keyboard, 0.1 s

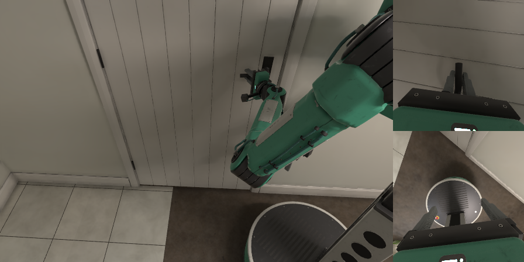R 432 1006 730, 0 100 0, 75 0 66, 110. L 208 701 959, -35 15 92, 1 -99 16, 19. Camera 1721, -1 74 67, 100 1 0

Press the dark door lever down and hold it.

L> f4 l1 x19
